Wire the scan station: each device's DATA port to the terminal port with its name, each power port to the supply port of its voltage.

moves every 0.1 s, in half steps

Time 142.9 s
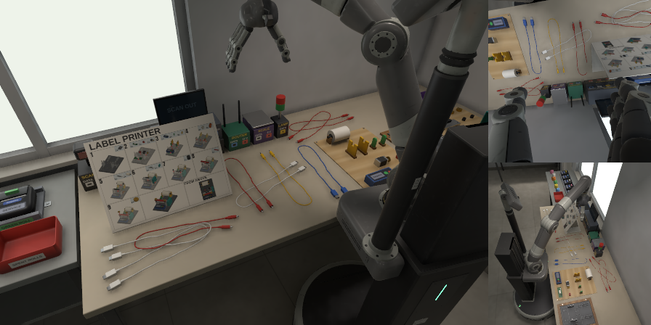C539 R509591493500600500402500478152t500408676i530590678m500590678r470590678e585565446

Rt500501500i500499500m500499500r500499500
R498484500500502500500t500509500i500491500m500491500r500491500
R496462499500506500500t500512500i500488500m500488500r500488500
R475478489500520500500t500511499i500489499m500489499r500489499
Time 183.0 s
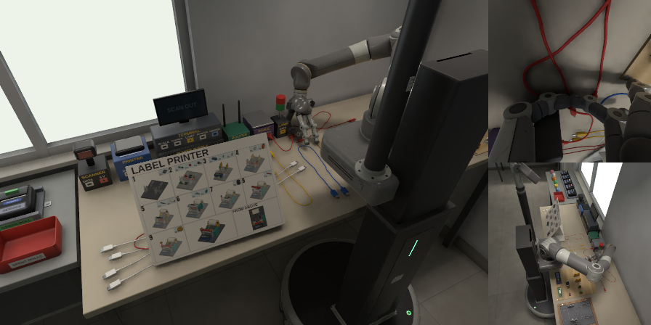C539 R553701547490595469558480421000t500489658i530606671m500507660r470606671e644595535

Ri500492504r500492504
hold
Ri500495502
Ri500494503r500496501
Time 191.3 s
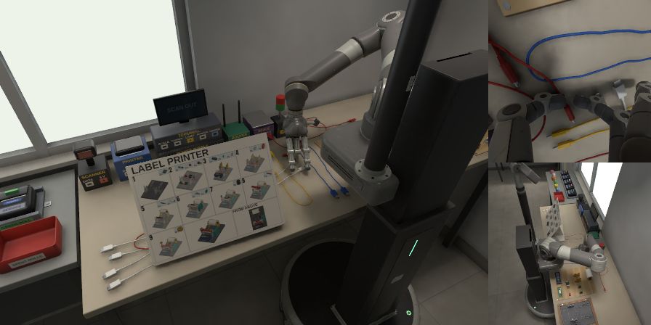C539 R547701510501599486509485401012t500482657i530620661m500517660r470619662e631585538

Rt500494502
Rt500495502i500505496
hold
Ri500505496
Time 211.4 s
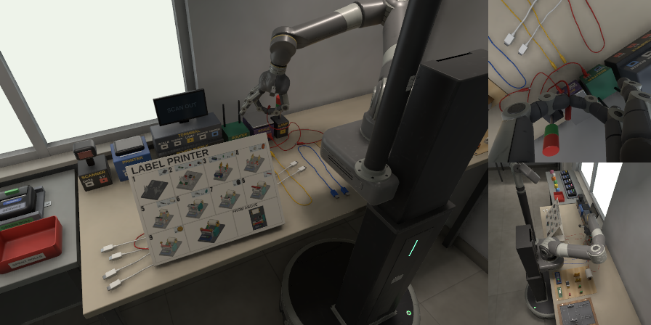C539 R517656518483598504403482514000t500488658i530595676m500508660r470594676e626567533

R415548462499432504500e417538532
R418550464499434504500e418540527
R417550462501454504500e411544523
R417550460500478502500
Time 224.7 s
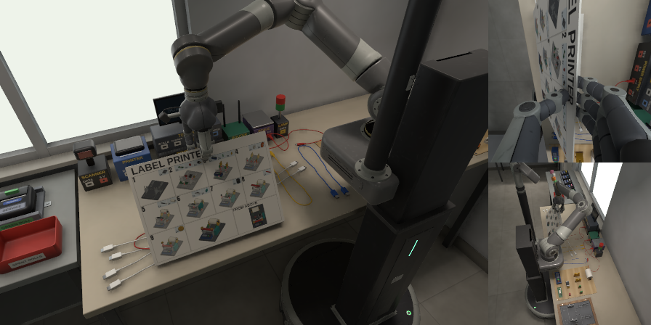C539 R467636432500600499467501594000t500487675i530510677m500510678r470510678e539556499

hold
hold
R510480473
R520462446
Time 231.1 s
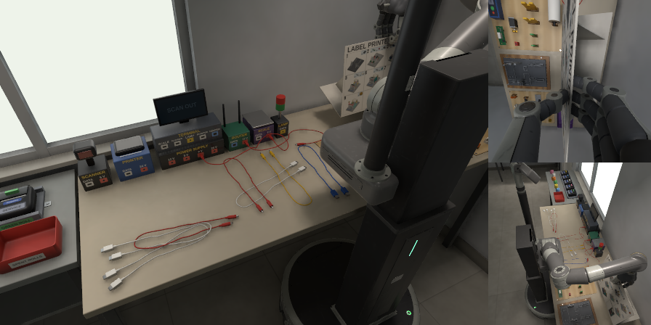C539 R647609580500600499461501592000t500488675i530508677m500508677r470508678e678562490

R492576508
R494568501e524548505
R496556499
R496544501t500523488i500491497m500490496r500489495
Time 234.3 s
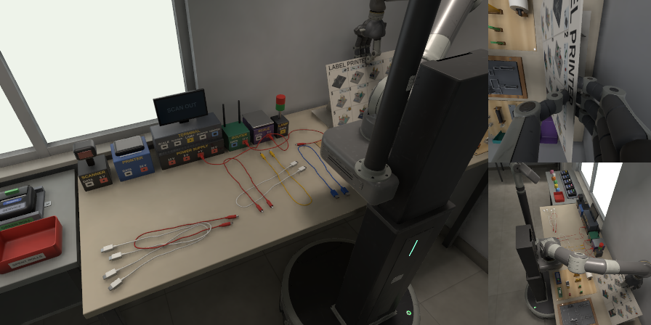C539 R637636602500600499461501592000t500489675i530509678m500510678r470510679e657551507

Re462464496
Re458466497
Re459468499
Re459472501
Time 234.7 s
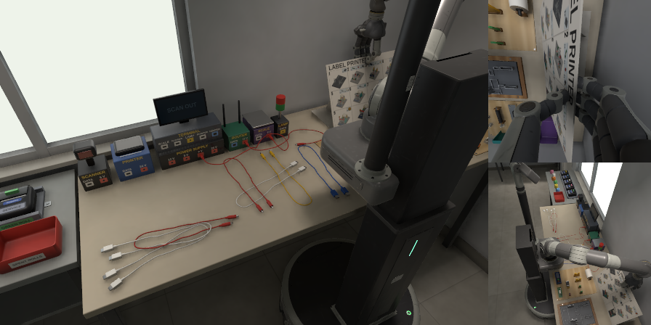C539 R637636602500600499461500592000t500488675i530509678m500510678r470510679e648544507

Re457474502
R498500499e457476502
Re458478504
hold
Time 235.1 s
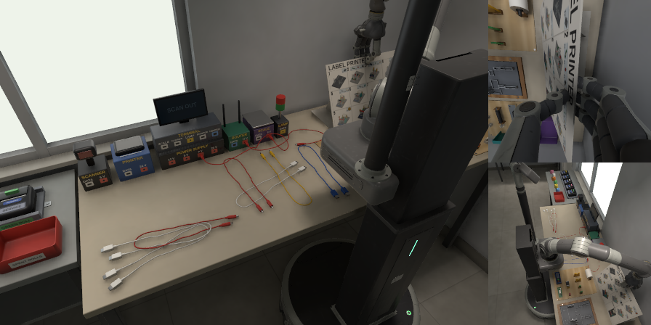C539 R637636602500600499461500592000t500489675i530509678m500510678r470510679e638539507

Re488494501
R502500500
hold
hold
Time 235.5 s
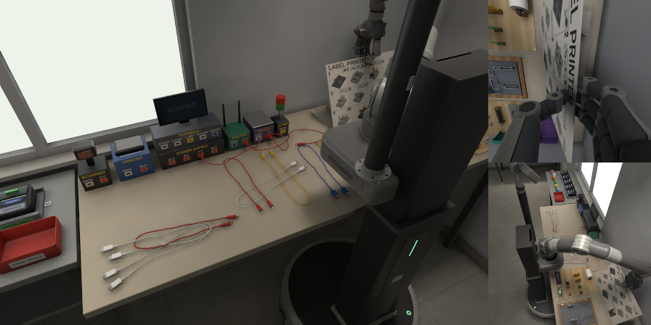C539 R637636602500600500461500592000t500489675i530509678m500510678r470510679e637538508

Rt500513495i500493497m500492497r500491496
Rt500502499i500499499m500499499r500498499
Rt500499500i500501500m500501500r500501500
Rt500497500i500502500m500502500r500502500
Rt500496500i500503500m500503500r500503500
Rt500493500i500506499m500506499r500507499
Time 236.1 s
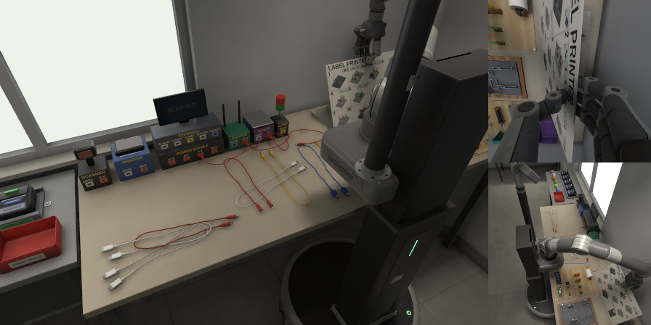C539 R637636602500600500461500592004t500486675i530512678m500513678r470513679e637538507

R502500500t500493501i500507500m500507500r500508499
Rt500495501i500505500m500504500r500505499
Ri500502500m500502500r500501500
Rt500499500
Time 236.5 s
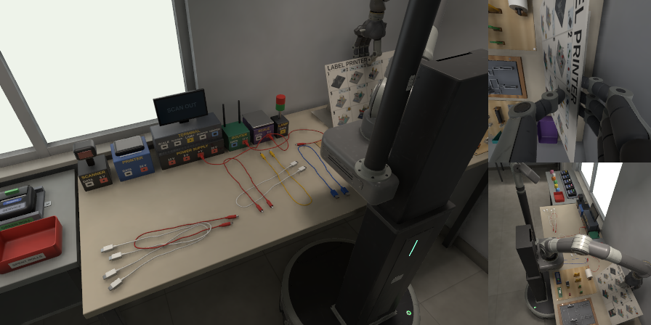C539 R637637602500600500461500592016t500480676i530519678m500519678r470520678e637538507

R500492500t500493500i500506500m500507500r500505500
R500476500t500493500i500507500r500506500
R500464500r500506500
R500460498r500504500
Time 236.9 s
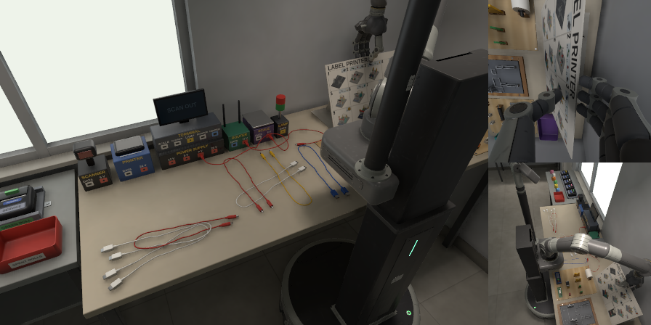C539 R637631602500600500461500592029t500474676i530525678m500526678r470526679e636537506

R500462492t500499500i500499500m500499500r500501499
R509466475i500499500r500499500
R517468459r500498500
R524468451
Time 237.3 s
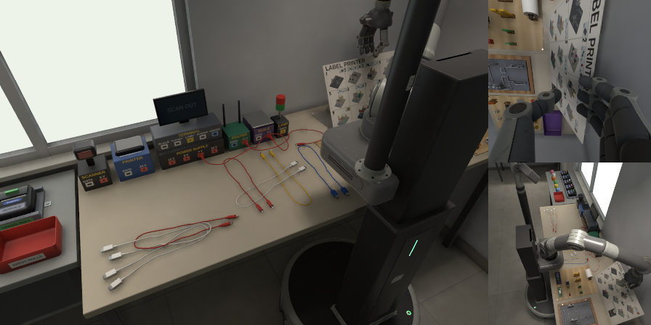C539 R640623595500600500461500592028t500473676i530525678m500524678r470525678e635532501

R522468452
R518468455
R520468452
R524468443
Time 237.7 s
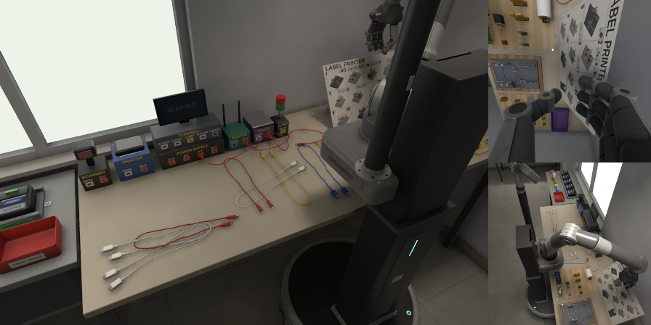C539 R644616585500600501461499592028t500473676i530525678m500524678r470525678e633525490

R530466434
R534464424
R529470432
R516486463
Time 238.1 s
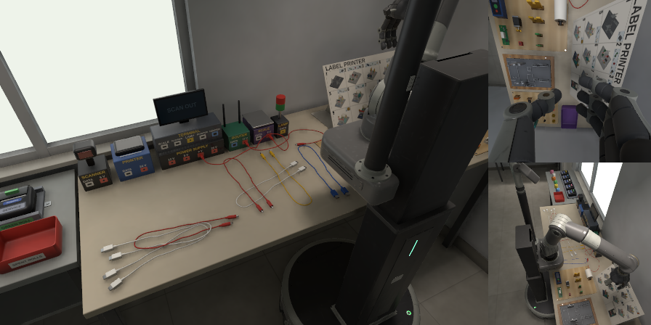C539 R650609570500600501461499592028t500473676i530525678m500524678r470525678e628518477

R504498491
hold
hold
Rt500498501i500503501m500502501r500503501
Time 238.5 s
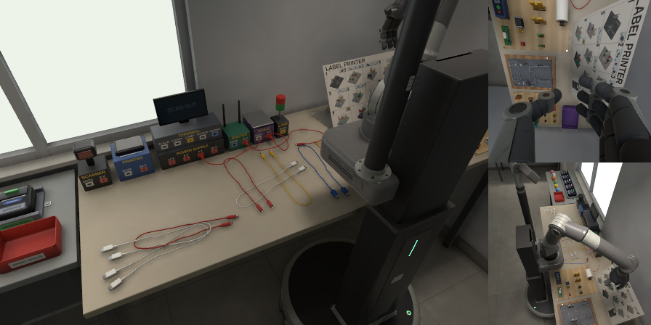C539 R651609569500600500461500592028t500473676i530525678m500524678r470525678e628517476

R502500501t500485505i500521505m500515504r500521505
R502500501t500462506i500553503m500538505r500553503
Rt500447502i500580488m500555501r500580488
Rt500451497i500570481m500551496r500570481
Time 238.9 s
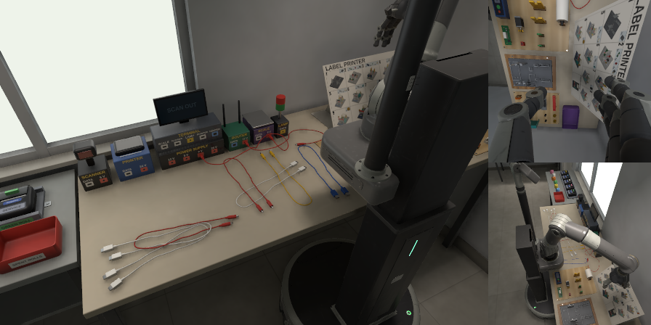C539 R651609570500600500461500592110t500434682i530588679m500568684r470588679e628517476

Ri500543481m500532494r500543481
Rt500480494i500518489r500517489
Rt500489496i500514489r500512490
Rt500494497i500510492r500510492
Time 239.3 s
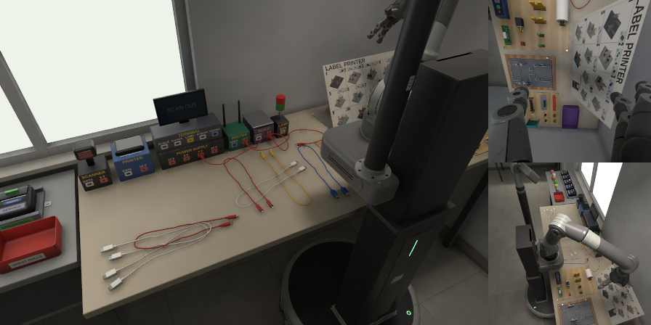C539 R651609570500600500461500592152t500409677i530621661m500590679r470619661e628517476

R495492497500498500500t500504499m500494500
R486472493500492502500t500511500m500489500
R467472483502486501500t500511499m500489499r500501499
R439508467503478503500t500510499m500490499
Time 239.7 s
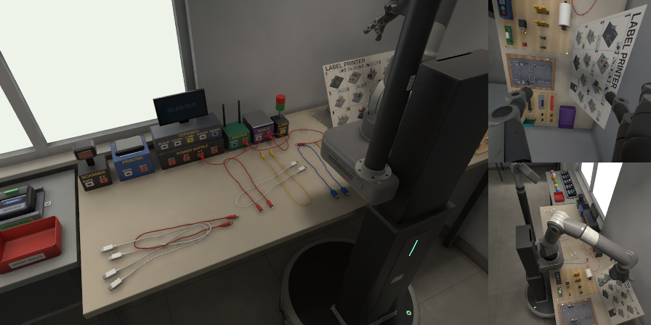C539 R646606567499600502454498589135t500419676i530624657m500578678r470624657e625516473

R418544456503470503500t500507499m500490499
R413558453505468503500t500507500m500489500
R412560451505470505500t500506500m500488500
R414558450505470505500t500507500m500488500
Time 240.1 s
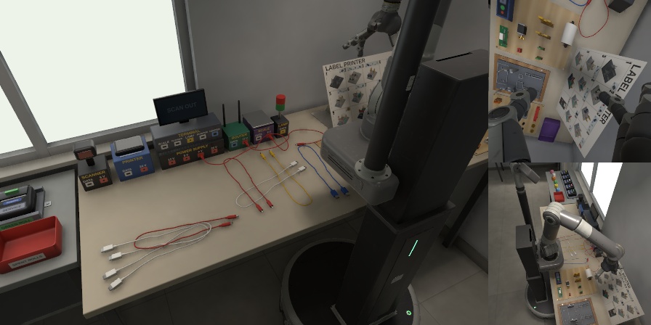C539 R626619556495600504434494575114t500427676i530624657m500565678r470625657e615512465

R415558452505470505500t500507500m500488500
R413558453503470505500t500508500m500488500
R413558453503470505500t500508500m500488500
R413558453506468507500t500509500m500488496
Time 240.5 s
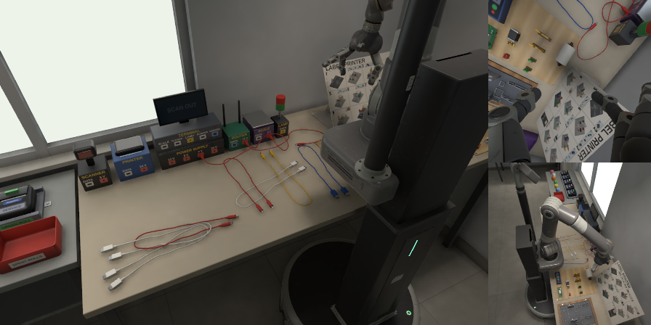C539 R606632546491599506418489557091t500435676i530624657m500550678r470625657e606511459

R413558453506468507500t500509500m500488490
R412558451503470505500t500510500m500487484
R413556453503470505500t500510500m500488486
R413556453505470505500t500510500m500489492
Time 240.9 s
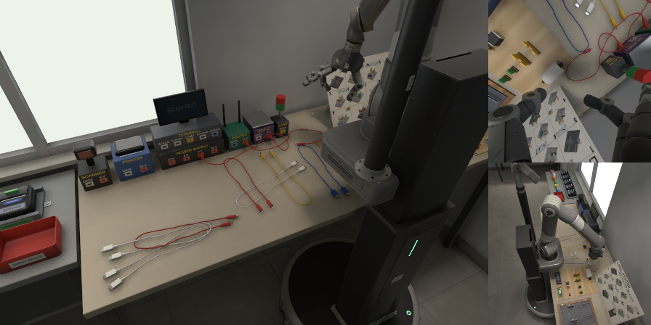C539 R587645535486599507408484535064t500446676i530624657m500533662r470625657e603510457

R413558453505468505500t500511494m500490497
R413558453506468507500t500512489m500494499e523504536
R412558457506470507500t500512484m500495499e533508552
R409554462506470507500t500513486m500498500e533516570
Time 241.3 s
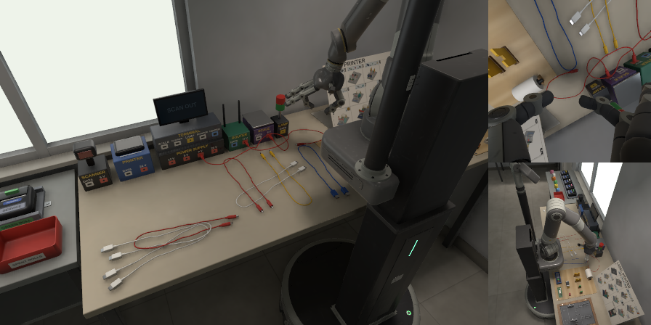C539 R567658525481598507403481512041t500461664i530624657m500525660r470625657e607511465

R400550468504468507500t500510491e529524590
R396546475502466508500t500507496e521534606
R392540486502466508500t500505500e507542611
R391534492500468508500t500505501e487546604
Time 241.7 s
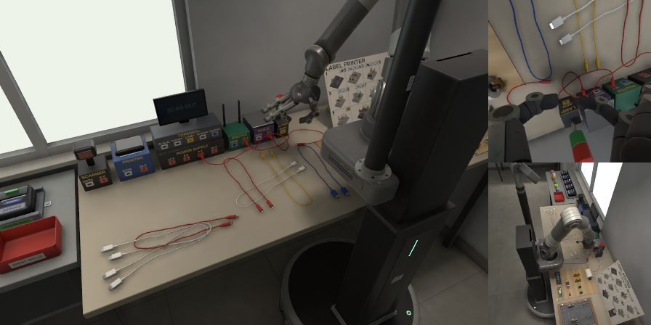C539 R544667520475597502404476486031t500470657i530624657m500525660r470625657e610518487

R392530496500470508500e467544588
R391528499502470508500
R393530498502468508500t500501500
R401534498500470508500
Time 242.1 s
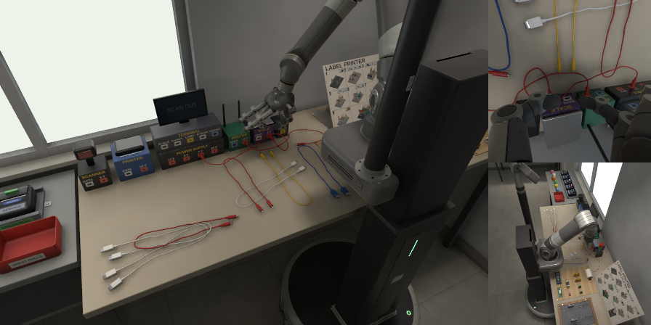C539 R520674519471596496411471464028t500473658i530624657m500525660r470625657e600529505

R420540500499474506500
R457546500501484504500
R488542501501494504500
R500522502
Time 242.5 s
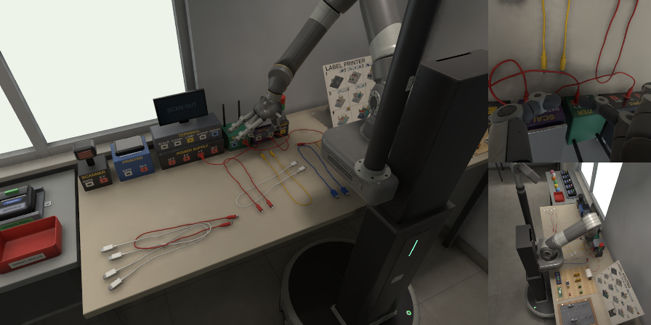C539 R511683519469595492416469455028t500473658i530624657m500525660r470625657e591538515

hold
hold
hold
R534498504502494501500m500499500
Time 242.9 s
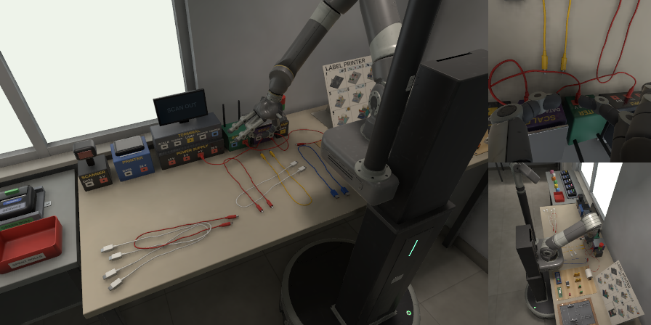C539 R512683519468595493417469454028t500473658i530624657m500525660r470625657e591539515

R566494509504488501500t500503498i500498502m500494497r500497502
R578492510505488503500t500502500i500500499m500498500r500500501
R576494509503490503500t500504498i500497502m500493497r500498502
R574496509503490503500t500500501i500501499m500501501r500502499
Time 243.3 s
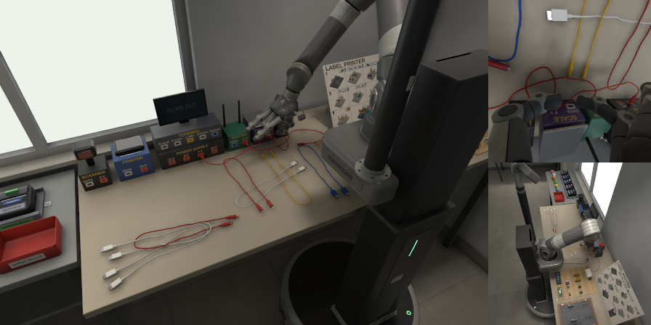C539 R529682521467594493422469446020t500476657i530622658m500520658r470623658e606537514

R576496509502490501500
R575496511502488501500t500499501
R568498517505488503500
R543508527502492501500
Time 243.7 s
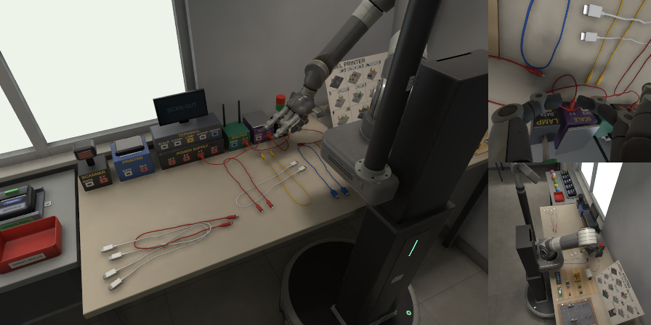C539 R545682525466594493428469438023t500475658i530625657m500522660r470625657e623537512

R514518536500496500500
R493522539500498500500
R485520534502498500500
R490510521
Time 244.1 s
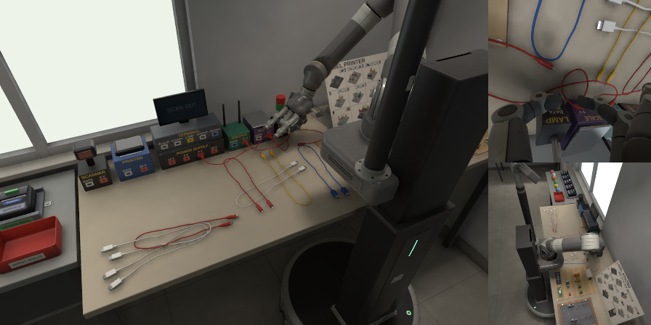C539 R543686532465594493429469437023t500475658i530625657m500522660r470625657e626544517

hold
hold
hold
R497514503512496506500t500501500
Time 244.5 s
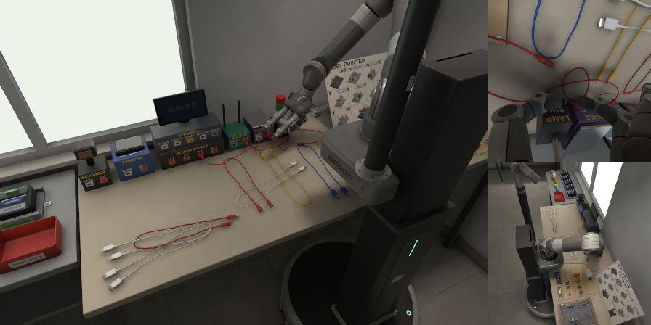C539 R543686533465594494429469436023t500475658i530625657m500522660r470625657e625544518

R495528505521492511500t500503499i500497502m500497499r500498501
R492528502523492511500t500503500i500500499m500497500r500500499
R492524500521494510500t500502499i500499501m500498499r500499500
R490518502516496509500i500497503m500499500r500495504
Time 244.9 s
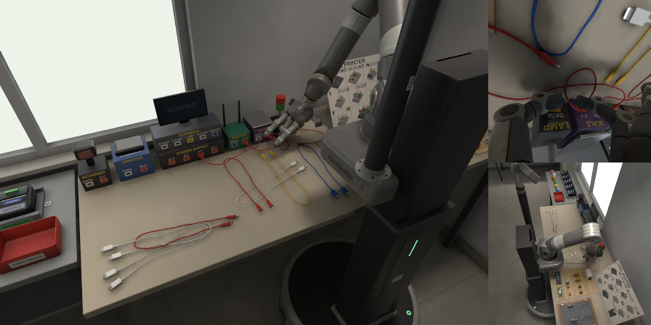C539 R541692533458590506435475428018t500478657i530624657m500520659r470623658e610540517

R493518504i500501500r500501500
R495518503i500496503m500498500r500498502
R492518502i500495504r500494505
R492514500i500501499m500499500r500501499
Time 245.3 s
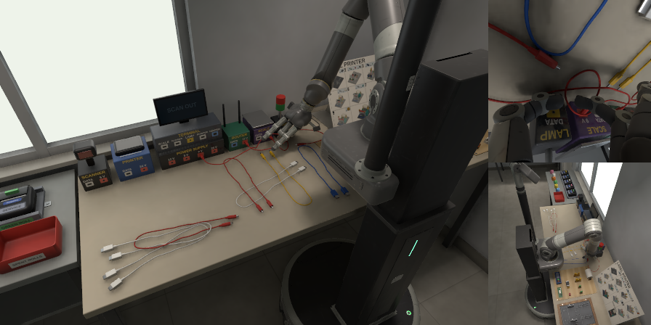C539 R539696534457590508436475427016t500478657i530619662m500518659r470619662e601541518

Rt500500501i500505496m500501501r500504496
R500500500r500506495
Rm500500501
Rt500505500m500496500
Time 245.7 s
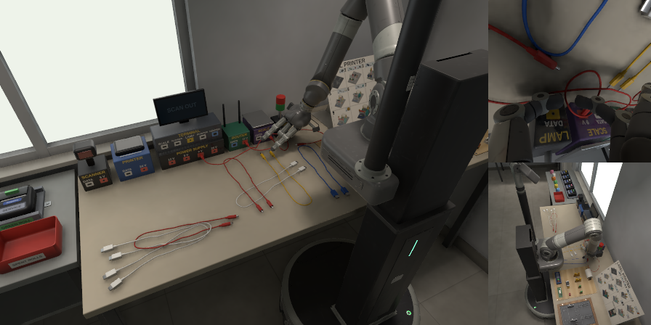C539 R539697534457590508436476427017t500478658i530625657m500519660r470625657e600541519

Rt500505500m500495500
Rt500505500m500495500
Rt500504500m500495500
Rt500503500m500495500
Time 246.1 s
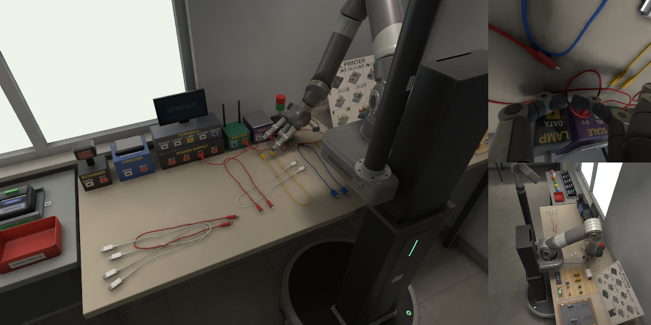C539 R539697534457590508436476427006t500484658i530625657m500513660r470625657e600541519

Rt500503500m500495500
Rt500504500m500495500
Rt500504500m500495500
Rt500504500m500495500
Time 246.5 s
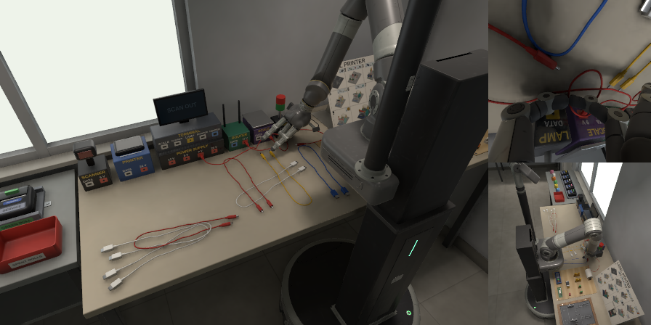C539 R539697534457590508436476427000t500487658i530625657m500508661r470625657e600541519

Rt500505500m500495500
Rm500495499
Rt500502499m500496498
Rt500503497i500497502m500494496r500496504
R503490493495496495500i500495504r500494506
R505476486489490488500i500494505r500493506
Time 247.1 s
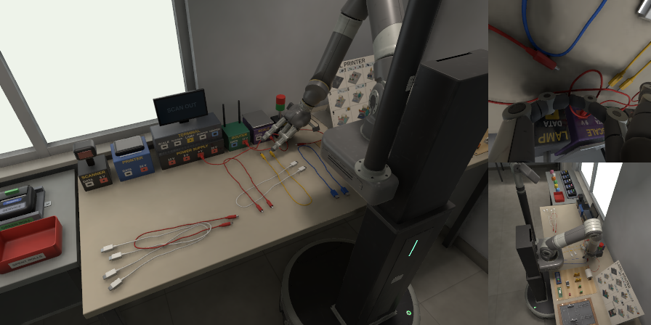C539 R539696533458591506436475427000t500487659i530622659m500507662r470622659e602541519

R511466485488488484500i500492506e586504500
R512464483488488482500t500504498i500492506
R506466466488482482500i500493505
R507468449492472483500
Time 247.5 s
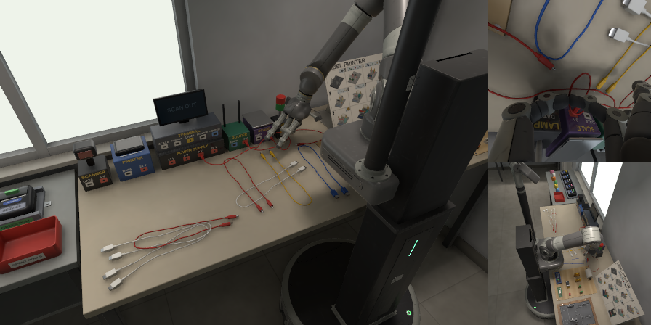C539 R542688528470595494442477422000t500487659i530613666m500507662r470615666e616541518

R507470441496466482500i500497502r500502498
R506474437498466482500
R500478436496466482500
R495482433495464481500
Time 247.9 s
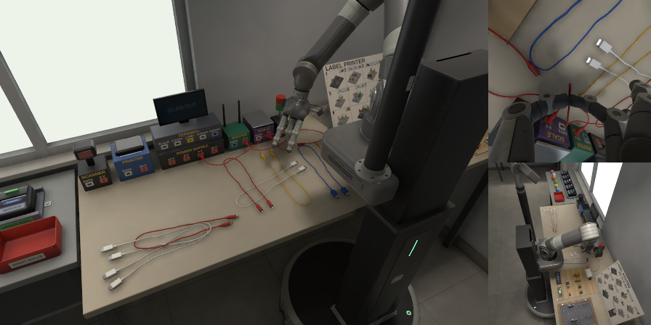C539 R543682514485598486461481410000t500487659i530611668m500507662r470612667e613537514

R489486435498466484500
R484492438500470492500
R478496441500474498500
R475498444500476500500
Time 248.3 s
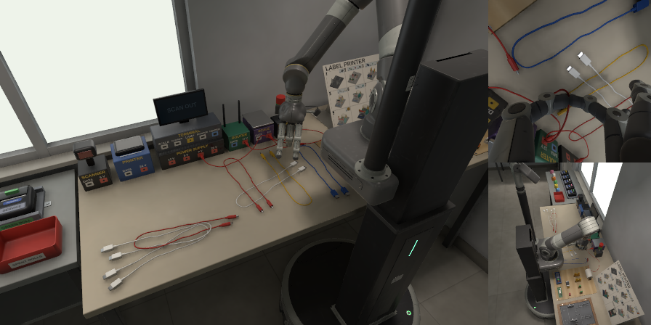C539 R540680501496599484482483403000t500487659i530611668m500507662r470612668e604534512

R471500445500478500500
R467502446500478500500r500505496
R469504446500478500500
R470504443500478500500
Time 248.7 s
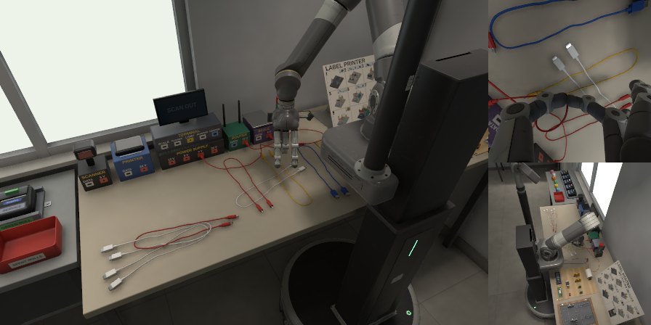C539 R533681490499599485499485401000t500482662i530611668m500504660r470612668e593535512

R471502439500478500500
R468502444502478500500
R467504448502478500500
R466504450500478502500
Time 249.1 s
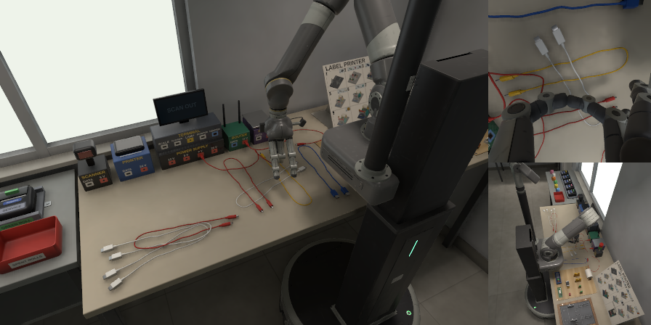C539 R526682477503599486516486402000t500486661i530611668m500504659r470612667e581536510

R477502464500484502500i500501500m500499500r500505496
R492500483i500502499r500506495
Ri500502498m500499500
Ri500501499
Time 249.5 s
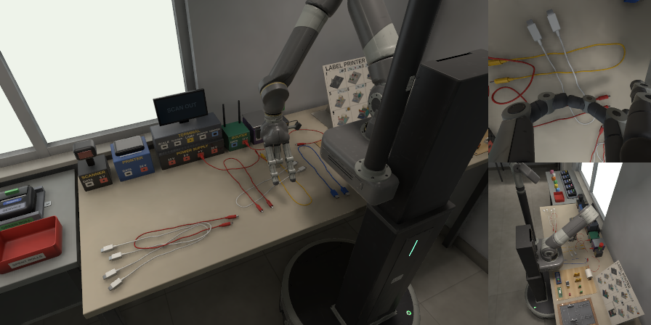C539 R523682472503599486523486404000t500486661i530612667m500505659r470613667e577537509

Ri500500499r500505496
Rt500504496i500499501m500499499
hold
Rr500504497
Rt500503497m500500501
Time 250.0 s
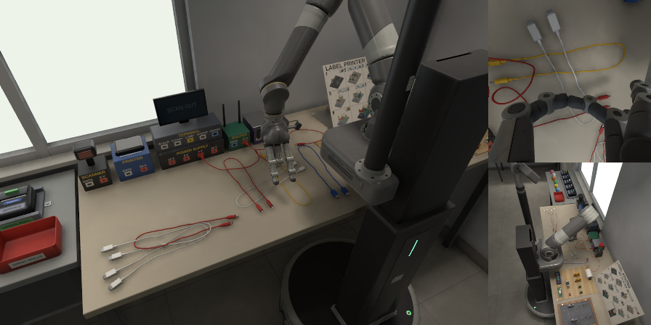C539 R523682472503599486523486404000t500487660i530612667m500506658r470614666e577537509

Rt500500498i500503498m500503501r500505496
Rt500495498i500509493m500510502r500505496
Rt500492499i500512490m500513502r500505496
Ri500510492m500510501r500505496
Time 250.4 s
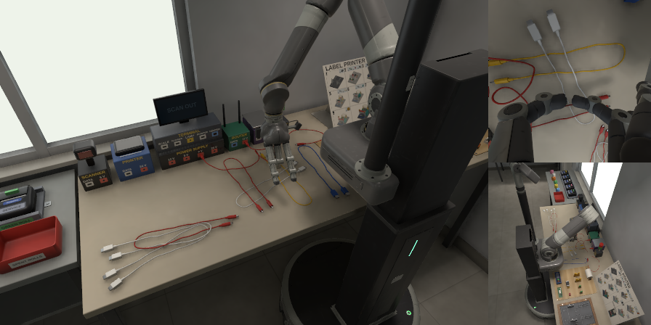C539 R523682472503599486523486404011t500482658i530621660m500516660r470619662e577537509

Rt500496500i500506495r500505495
Rr500505496
Rr500504496
R500494502t500496500m500504500
R507470511m500503500r500505496
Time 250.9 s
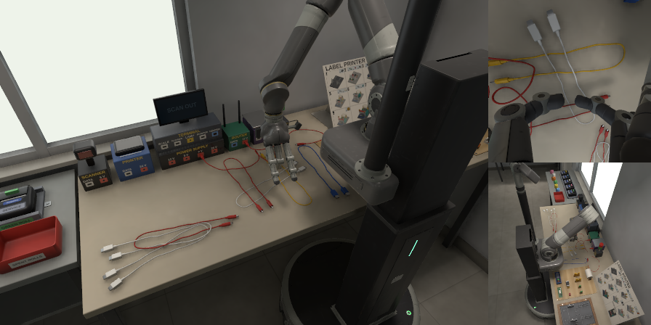C539 R523682473503599486523486404017t500479658i530625657m500519660r470621660e578537509

R516454525500502500500r500503497e559478497
R540472558500504500500r500504497
R557502587500506498500r500501499
R564514598500506498500
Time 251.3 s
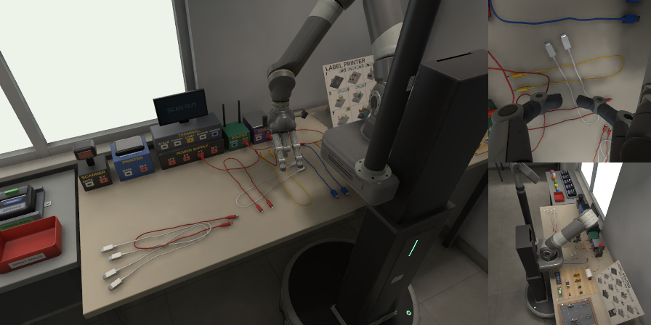C539 R531676484503599486520486403022t500476658i530625657m500522660r470625656e592534510

R566516598500506500500
R566514600500506500500r500502498
R566514600502506500500
R566516598502506500500
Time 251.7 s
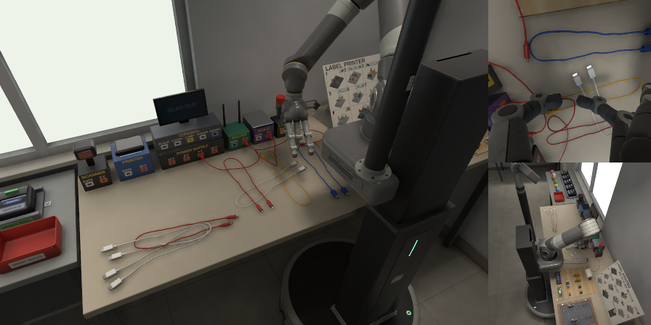C539 R546680506502599485516485402023t500476658i530625657m500522660r470623659e608536513

R566514598502506500500
R566514598501508498500
R560518591501506498500
R541532562502504500500
